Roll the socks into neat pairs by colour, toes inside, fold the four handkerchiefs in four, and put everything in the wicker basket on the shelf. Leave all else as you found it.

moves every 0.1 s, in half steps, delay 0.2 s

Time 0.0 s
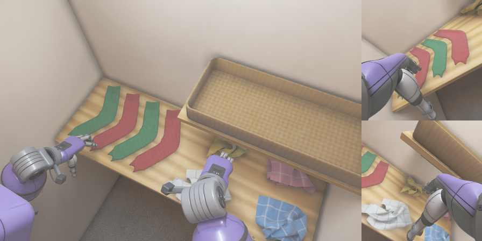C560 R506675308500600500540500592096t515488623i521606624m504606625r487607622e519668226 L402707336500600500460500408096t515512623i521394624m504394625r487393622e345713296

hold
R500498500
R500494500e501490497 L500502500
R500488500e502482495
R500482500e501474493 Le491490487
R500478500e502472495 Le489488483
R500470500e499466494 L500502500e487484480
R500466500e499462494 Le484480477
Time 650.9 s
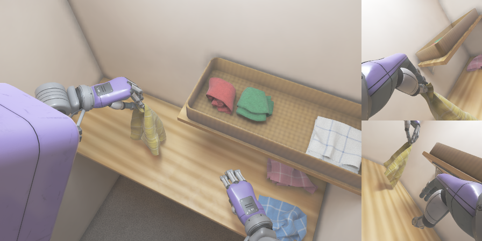C560 R519690305484587548472450582052t514513624i521580626m504580625r487580622e492690213 L457652356542588521421547460000t515460625i522450626m504452626r487453622e364668315

hold
hold
hold
hold
hold
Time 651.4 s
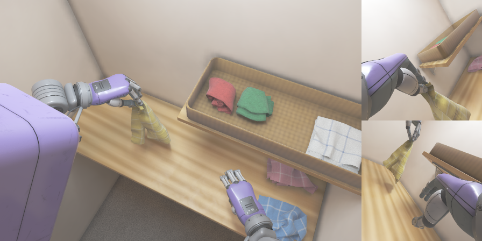C560 R519690305484587548472450582052t514513624i521580626m504580625r487580622e492690213 L457651356542588521421547460000t515460625i522450626m504452626r487453622e364667316

hold
hold
hold
hold
hold
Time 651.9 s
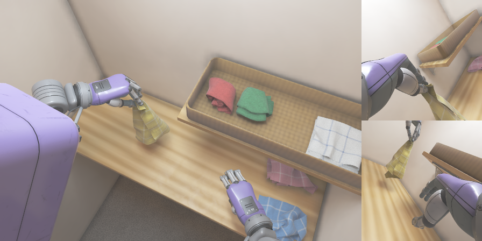C560 R519690305484587548472450582052t514513624i521580626m504580625r487580622e492690213 L457651356542588521421547460000t515460625i522450626m504452626r487453622e364667316

hold
hold
hold
hold
hold
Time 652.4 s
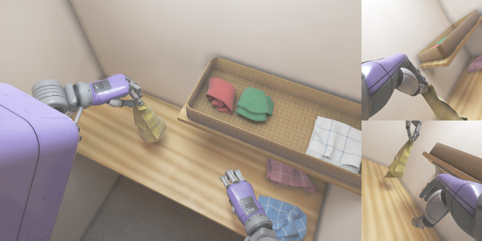C560 R519690305484587548472450582052t514513624i521580626m504580625r487580622e492690213 L457651356542588521421547460000t515460625i522450626m504452626r487453622e364667316

hold
hold
hold
hold
hold
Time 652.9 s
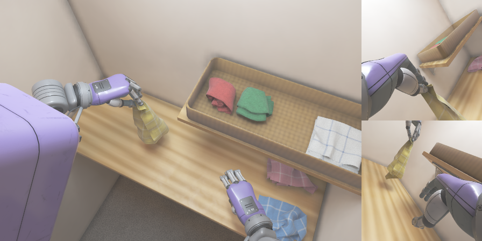C560 R519690305484587548472450582052t514513624i521580626m504580625r487580622e492690213 L457651356542588521421547460000t515460625i522450626m504452626r487453622e364667316

hold
hold
hold
hold
hold
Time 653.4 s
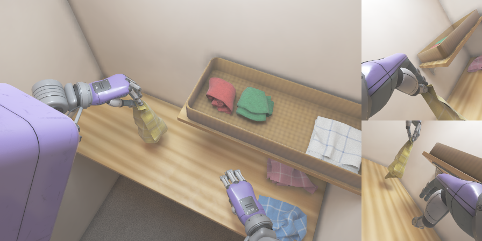C560 R519690305484587548472450582052t514513624i521580626m504580625r487580622e492690213 L457651356542588521421547460000t515460625i522450626m504452626r487453622e364667316

hold
hold
hold
hold
hold
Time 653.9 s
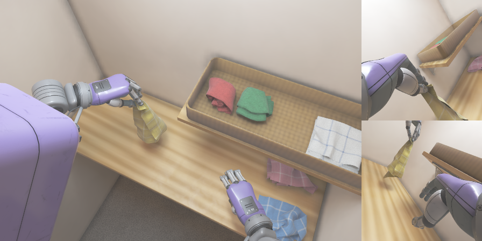C560 R519690305484587548472450582052t514513624i521580626m504580625r487580622e492690213 L457651356542588521421547460000t515460625i522450626m504452626r487453622e364667316

hold
hold
hold
hold
hold
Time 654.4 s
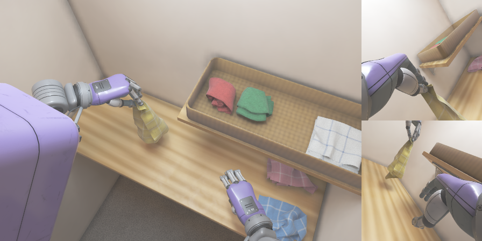C560 R519690305484587548472450582052t514513624i521580626m504580625r487580622e492690213 L457651356542588521421547460000t515460625i522450626m504452626r487453622e364667316

hold
hold
hold
hold
hold
hold
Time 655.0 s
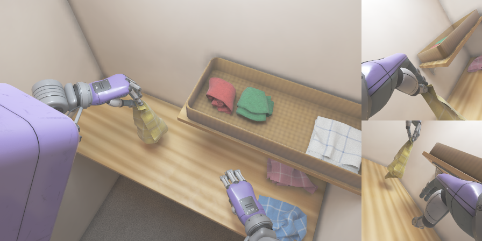C560 R519690305484587548472450582052t514513624i521580626m504580625r487580622e492690213 L457651356542588521421547460000t515460625i522450626m504452626r487453622e364667316

hold
hold
hold
L503500498493490495500
L507498496484480488500
L508498493479474487500
